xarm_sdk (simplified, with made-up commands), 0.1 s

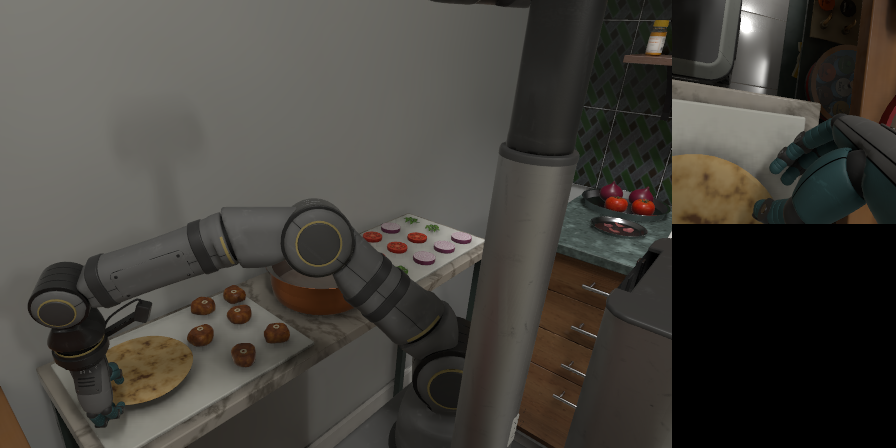R 424 323 66, 55 -45 -71, -55 45 -71, 24, tips 12 21 105, 18 57 106, 3 57 105. Base. Camera -183 494 586, 63 -67 -40, -72 -70 2
arm.set_servo_cartesian([423.5, 322.7, 65.9, -135.1, 0.1, -129.4])
arm.set_gripper_position(252)
arm.move_thumb(12.4, 20.9, 104.7)
arm.move_index(18.0, 57.4, 105.8)
arm.move_middle(3.5, 57.4, 105.1)
base.move(0.0, 0.0, 0.0)

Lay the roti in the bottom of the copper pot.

arm.set_servo_cartesian([423.9, 321.4, 63.3, -135.1, 0.1, -129.4])
arm.set_gripper_position(249)
arm.move_thumb(12.4, 20.8, 104.7)
arm.move_index(17.4, 57.6, 106.0)
arm.move_middle(3.5, 57.6, 105.1)
base.move(0.1, 0.1, 0.0)
